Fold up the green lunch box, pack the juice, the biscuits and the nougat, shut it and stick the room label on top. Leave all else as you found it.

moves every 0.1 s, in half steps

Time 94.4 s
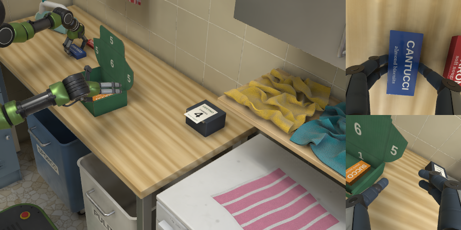C537 R454736589564542565576455454058t500462645i512537646m488538646e353716510 L390775733487598516576500565051t500534645i512466647m488466647e335708643

Li500508499
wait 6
L499464496500516500500
L498434491500532500500
L498420485502542501500
L499426475502544501500
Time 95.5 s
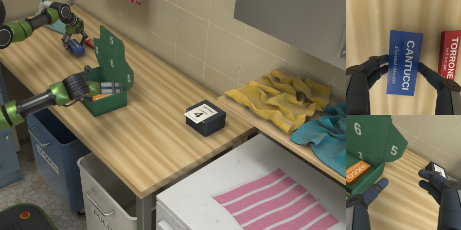C537 R454736589564542565576455454058t500462645i512537646m488538646e353716510 L390769733489598517583500556051t500534645i512466647m488466647e332710642

L501436454500544500500
L504442432500544500500
L507448408498544499500
L509452394500542500500
L514460385500542500500
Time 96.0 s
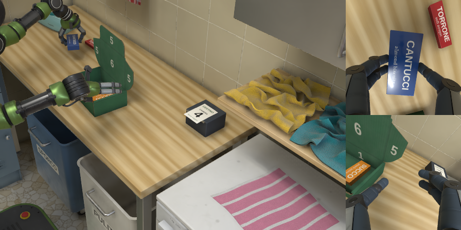C537 R454736589564542565576455454058t500462645i512537646m488538646e353716510 L392754717496598521598499521051t500534645i512466647m488466647e327714632

L516468384499542502500
L522478387498544501500
L526484395498544501500
L529488398498544499500
L531490399498542499500
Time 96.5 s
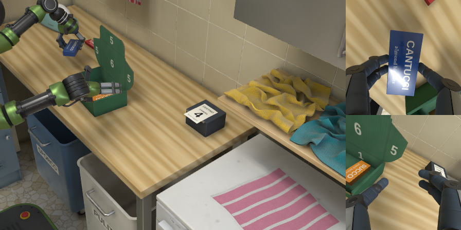C537 R454736589564542565576455454058t500462645i512537646m488538646e353716510 L397749692503598521599500486051t500534645i512466647m488466647e322718621

L531492397498542499500
L533492397498544499500
L533494399500544500500
L533494404500544500500
L537498407500544500500
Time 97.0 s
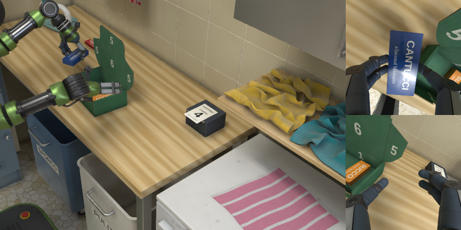C537 R454736589564542565576455454058t500462645i512537646m488538646e353716510 L405747669510598519589500454051t500534645i512466647m488466647e319719615

L541500412498544499500
L553506420498542499500
L566510428498542499500
L577516431500544500500
L579516438500542500500
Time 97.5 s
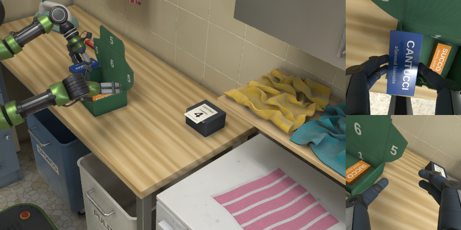C537 R454736589564542565576455454058t500462645i512537646m488538646e353716510 L418749651515598515568500427051t500534645i512466647m488466647e325718615

L556512459498528499500
L527504481498514499500
hold
hold
hold
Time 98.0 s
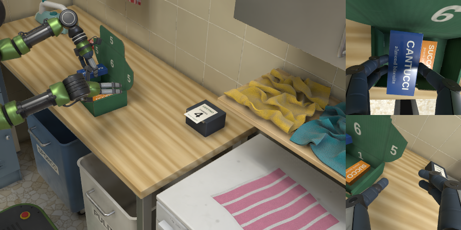C537 R454736589564542565576455454058t500462645i512537646m488538646e353716510 L425751646517598512558500418051t500534645i512466647m488466647e330717617

hold
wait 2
L498500499
hold
hold
L504522501
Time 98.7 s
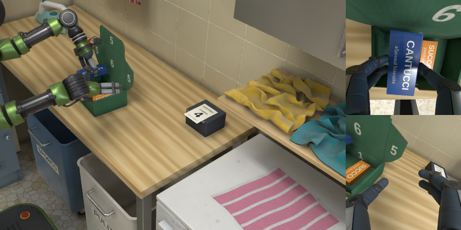C537 R454736589564542565576455454058t500462645i512537646m488538646e353716510 L425751646517598512558500418051t500534645i512466647m488466647e330717617

L510546501
L510568501
L504578499
L501578498
L498572499
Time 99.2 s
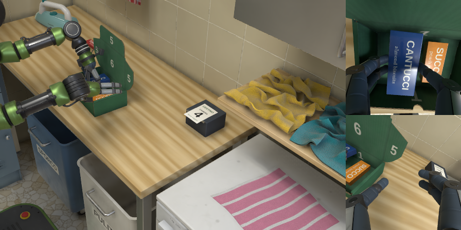C537 R454736589564542565577455454058t500462645i512537646m488538646e353716510 L427766646517598512558500418051t500534645i512466647m488466647e330717616

L496558499
L496544499t500494499i500506499m500505499
L498524499t500498500i500502500m500502500
Lt500501500i500499500m500499500
Lt500502500i500498500m500498500
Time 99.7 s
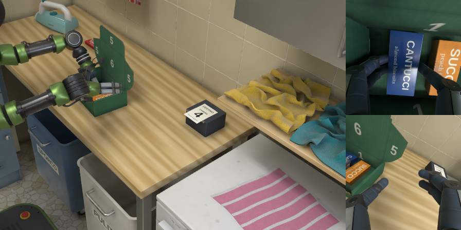C537 R454736589564542565576455454058t500462645i512537646m488538646e353716510 L427775646517598512558500418053t500535645i512465647m488465647e330717616

Lt500503500i500497500m500496500
Lt500504500i500496500m500495500
Lt500507500i500493500m500492500
Li500495500m500492500
Lt500505500m500492500
Lt500504500
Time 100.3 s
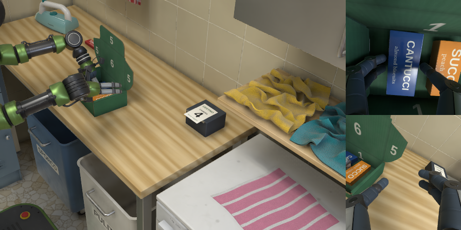C537 R454736589564542565576455454058t500462645i512537646m488538646e353716510 L427775646517598512558500418067t500542645i512459647m488457647e330717616

hold
hold
hold
L499466498m500501500
L497430497
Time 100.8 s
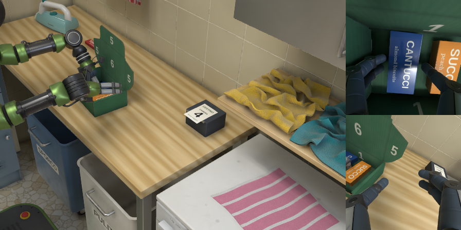C537 R454736589564542565576455454058t500462645i512537646m488538646e353716510 L427772646517598512558500418071t500544645i512459647m488454647e329717616

L492396498t500499500m500503500
L481388501500496500500m500504500
L453406517500484500500t500497500i500502500m500502500
L424434536500470500500t500498500i500500499m500502500
L412454555499460502500t500499500i500500499
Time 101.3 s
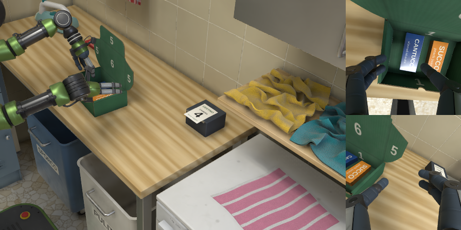C537 R454736589564542565577455454058t500462645i512537646m488538646e353716510 L418752650516598514567500426067t500542645i512459646m488458647e325718615

L414464562500458500500t500499500i500501500
L429470570500456500500i500500501m500501500
L442478574500456500500i500501501
L460484584499456502500i500500501m500501500
L473490590501458502500t500499500i500501500
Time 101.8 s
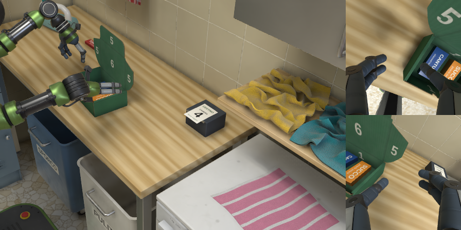C537 R454736589564542565577455454058t500462645i512537646m488538646e353716510 L404746668510598518588499453066t500542645i512460647m488458647e319719614

L483492597502458501500m500501500
L488494603502456501500
L493494606502456501500m500501500
L497496608502456501500t500499500
L500496609502458501500m500501500
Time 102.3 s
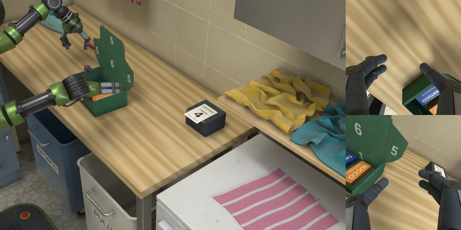C537 R454736589564542565576455454058t500462645i512537646m488538646e353716510 L402745689504598520598500482064t500541645i512460647m488459647e325717623

L502496609502458501500
L505496606502458499500m500501500
L508498605501456498500
L511502602501456498500i500501500m500501500
L512508600502456501500m500501500
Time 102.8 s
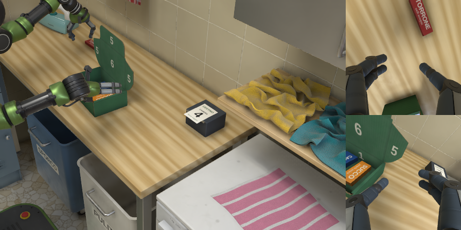C537 R454736589564542565576455454058t500462645i512537646m488538646e353716510 L404746716496598520598500520063t500541645i512460647m488460647e334711636

L517516597502458501500
L521524596502458501500t500499500
L525530597502458499500t500496500i500503500m500503500
L525534595502458499500t500499500i500501500m500501500
L528536588502460499500t500496500i500503500m500503500
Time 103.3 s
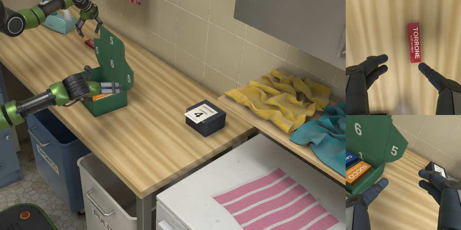C537 R454736589564542565576455454058t500462645i512537646m488538646e353716510 L409752739489598517586500551060t500538645i512462647m488462647e345700651

L529536582502462501500t500501500i500500499m500501500
L524528559502472501500
L514514531i500499500
Lm500499500
hold
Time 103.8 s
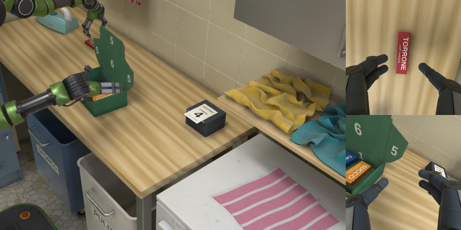C537 R454736589564542565576455454058t500462645i512537646m488538646e353716510 L413757749486598516577500564060t500539645i512462647m488462647e354685663

hold
hold
hold
hold
L501496496
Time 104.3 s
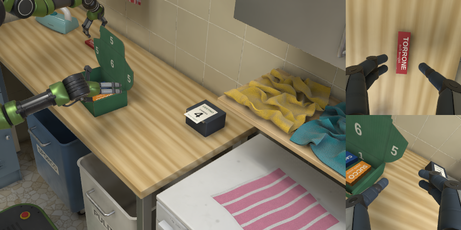C537 R454736589564542565576455454058t500462645i512537646m488538646e353716510 L413757749486598516577500564060t500539645i512462647m488462647e354685663

L499496496
hold
hold
hold
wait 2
Re506512502 L499496498e500512500
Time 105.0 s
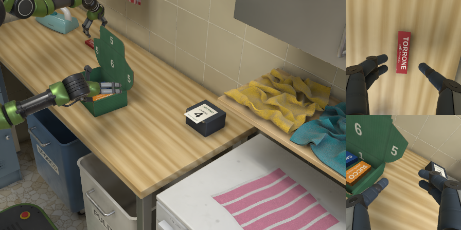C537 R454736589564542565576455454058t500462645i512537646m488538646e353716510 L413757749486598516577500564060t500539645i512462647m488462647e354685663

R499498498e506522502 Le499524498
Re508532502 Le499534498
Re510538503 Le499536498
Re511544505 Le499542498
Re515548507 Le500546500
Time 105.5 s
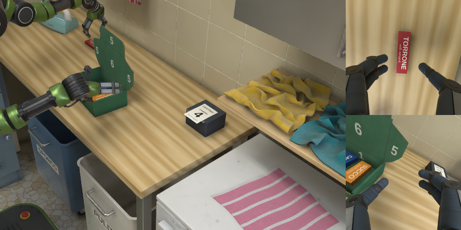C537 R453736589564542564576455454058t500462645i512537646m488538646e354723510 L413757749487598516577500564060t500539645i512462647m488462647e353693662

Re517552507 Le500546500
Re519554508 Le502546501
Re519554508 Le501546502
Re520554508 Le503544503
Re520550508 Le503538503
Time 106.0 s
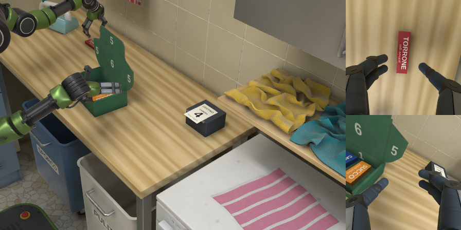C537 R453736589564542565576455454058t500462645i512537646m488538646e357735512 L413757749487598516577500564060t500539645i512462647m488462647e353705661

Re520544508 Le503534503
Re519538508 Le503526503
Re515530507 L499498498e503520503
L499500498e503514503
hold
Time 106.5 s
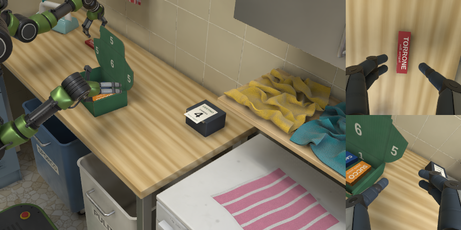C537 R453736589564542565576455454058t500462645i512537646m488538646e360743513 L413757749486598516577500564060t500539645i512462647m488462647e353711662

hold
hold
hold
R499502498 L491530508500498500500
L483558514500496500500
L484572512
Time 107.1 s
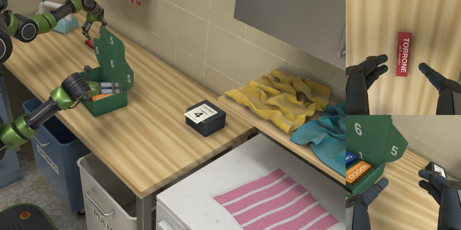C537 R453736589564542565576455454058t500462645i512537646m488538646e361743513 L412762750486598516576500565060t500539645i512462647m488462647e353712662

L490566505501498498500
L496558501501498498500
L499552498
L499534498
hold
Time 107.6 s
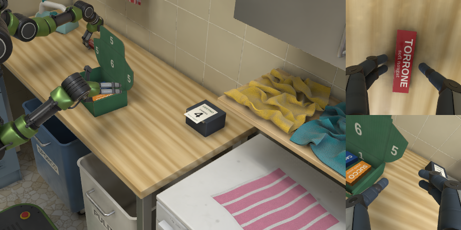C537 R453736589564542565576455454058t500462645i512537646m488538646e360743513 L411775751486598515575500566060t500539645i512462647m488462647e352711663

hold
Lt500496500i500504500m500504500
L499498498t500495500i500505500m500505500
Lt500495500i500505500m500505500
Lt500495500i500505500m500505500
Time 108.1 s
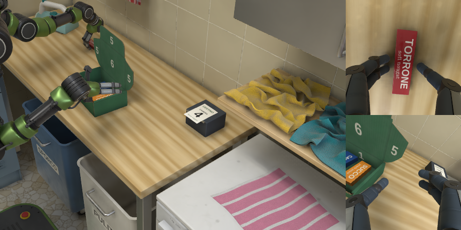C537 R453736589564542565576455454058t500462645i512537646m488538646e360743513 L411776751487598516575500566052t500535645i512466647m488466647e352711663

Lt500495500i500505500m500505500
Lt500495500i500505500m500505500
Lt500495500i500505500m500505500
Lt500495500i500505500m500505500
Lt500495500i500505500m500505500
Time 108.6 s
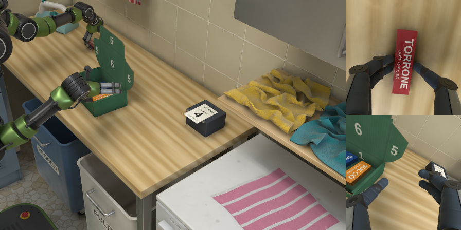C537 R453736589564542565576455454058t500462645i512537646m488538646e360743513 L411776751487598516575500566038t500527646i512473647m488472647e352711663

Lt500495500i500505500m500505500
Lt500495500i500505500m500505500
Lt500500499i500501500m500505500
Lt500497499i500503499m500502499
Lt500493498i500505499m500504499
Lt500489497i500507498m500505498
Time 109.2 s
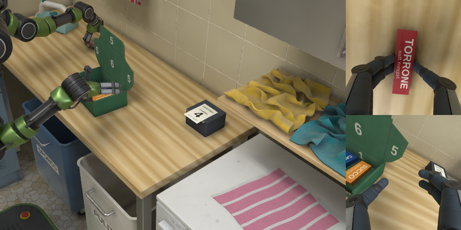C537 R453736589564542565576455454058t500462645i512537646m488538646e360743513 L411776751487598516575500566033t500525645i512476647m488475647e352711663

Lt500490497m500506498
Li500507498m500507498
Lt500492498i500508498
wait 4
L498496499
hold
hold
L499460496500516500500
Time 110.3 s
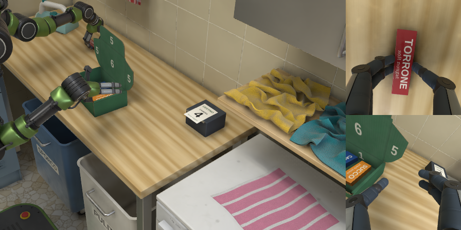C537 R453736589564542565576455454058t500462645i512537646m488538646e360743513 L411775751487598516576500565031t500524645i512476647m488475646e352711663

L499426489500532500500
L496412478500542500500
R499498498 L493424462500544500500
L486438437500544500500
L481446413500544500500
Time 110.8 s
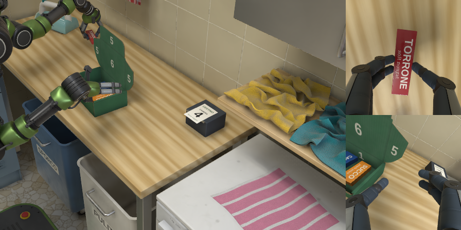C537 R453736589564542565576455454058t500462645i512537646m488538646e361743513 L410759744493598520593499538031t500524645i512476647m488475646e347718659

L474454392500544500500
L473460381499542502500
L473468375498540501500
L476474373498538501500
L481480375498540501500
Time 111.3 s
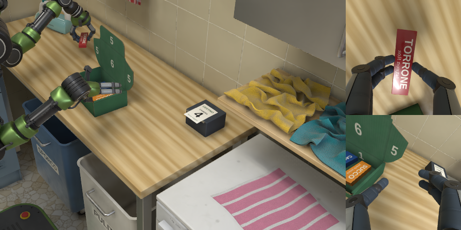C537 R453736589564542565576455454058t500462645i512537646m488538646e361743513 L404751717499598522600499506031t500524645i512476647m488475646e338731644

L488484375498542501500
L494486375498544501500
L498490374498544499500
L502492371498544499500
L503492371498546501500
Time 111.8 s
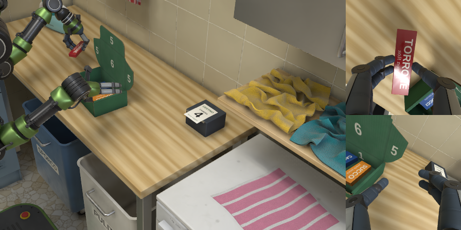C537 R454736589564542565576455454058t500462645i512537646m488538646e361743513 L403748692506598521597499475031t500524645i512476647m488475646e332739631

L507494373499546502500
L512496376499544502500
L521498381498544501500
L530500386498544501500
L546504395498546499500
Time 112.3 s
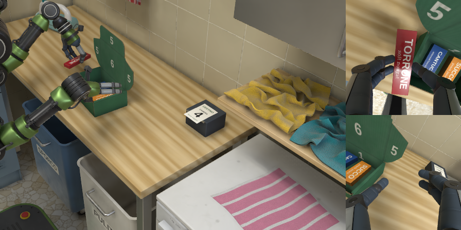C537 R454736589564542565576455454058t500462645i512537646m488538646e361743513 L407747664512598518582501443031t500524645i512476647m488475646e329741622

L563512404498546499500
L580516416498544499500
L587520426498540499500
L563514452498528499500
L530506476
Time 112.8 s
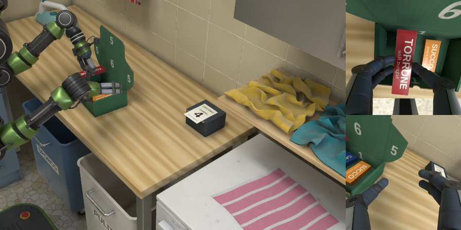C537 R454736589564542565577455454058t500462645i512537646m488538646e361743513 L424751645517598512559500419031t500524645i512476647m488476646e337740620

hold
hold
hold
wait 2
L498500501
L498500501
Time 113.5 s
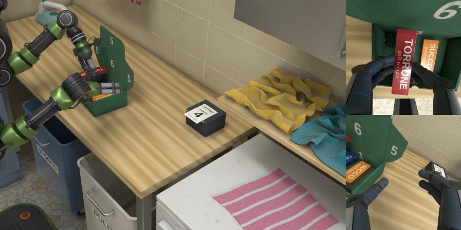C537 R454736589564542565577455454058t500462645i512537646m488538646e361743513 L425751645517598512558500419031t500524645i512476647m488475646e337739620

hold
hold
L506524500
L515548500502502501500
L513570500
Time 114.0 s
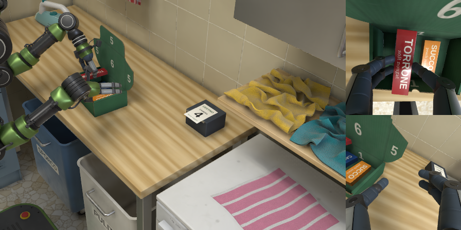C537 R454736589564542565576455454058t500462645i512537646m488538646e361743513 L425754646517598512558500419031t500524645i512476647m488475646e337740620

L506574500
L498566499
L496550499t500494499i500506498m500505499
L496528499t500498500i500502500m500502500
Lt500501500i500499500m500499500
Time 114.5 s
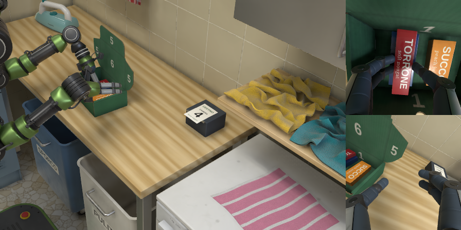C537 R454736589564542565576455454058t500462645i512537646m488538646e361743513 L426769646517598512558500418032t500525645i512476647m488475647e333741618

Lt500502500i500497500m500498500
Lt500503500i500496500m500496500
Lt500504500i500496500m500495500
Lt500506500i500494500m500492500
Lm500492500
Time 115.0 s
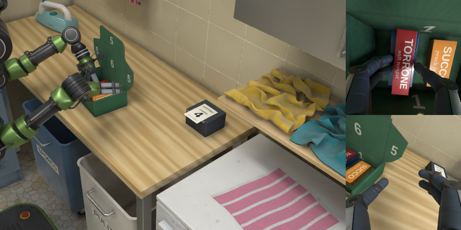C537 R454736589564542565577455454058t500462645i512537646m488538646e361743513 L427769646517598512558500418044t500530646i512470647m488470646e333741618

Lt500504500m500493500
Lm500498500
Lm500501500
Lm500502500
Lm500502500
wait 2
B500500499
R500498500500498500500 L498498499500498500500 B500503497
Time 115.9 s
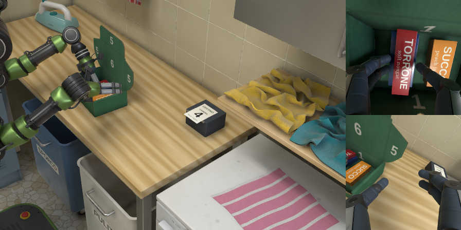C537 R454736589564542565576455454058t500462645i512537646m488538646e361743513 L427769645517598512558500418049t500533646i512468647m488467646e333741618

R504498501500496500500 L499498498500496500500 B500507493
R505498504500496500500 L496498499500494500500 B500510490
R506498508500494500500 L496500501498494499500 B500512488
R508500507500494500500 L496500501498494499500 B500513486
R509500505500494500500 L496500499500494500500 B500513486
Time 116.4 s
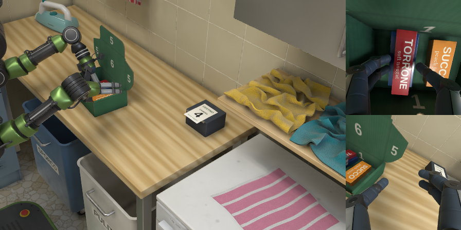C537 R453736589564542564577455454058t500462645i512537646m488538646e359744518 L427769646517598512558500418048t500533646i512468647m488467646e332741621

R510498503500494500500 L497498497500494500500 B500513487
R510498503500494500500 L497498497500494500500 B500511488
R508500502 B500509490
R504500501500496500500 B500506494
L499498498501498498500
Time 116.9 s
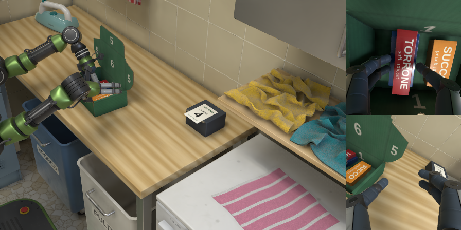C537 R453736589564542564576455454058t500462645i512537646m488538646e358744522 L426769646517598512557500418048t500533646i512468647m488467646e330741625

hold
hold
hold
hold
hold
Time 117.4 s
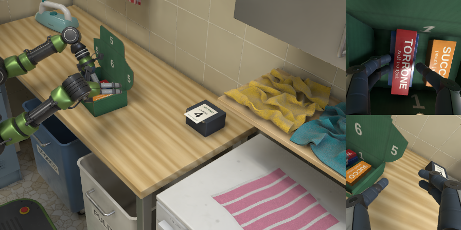C537 R454736589563542565577455454058t500462645i512537646m488538646e358745522 L427769645517598512558500418048t500533646i512468647m488467646e330742625

hold
R498500499 L498500499
Re496490499 Le498492499
Re490480497 Le496482499
Re487470496 Le492474498
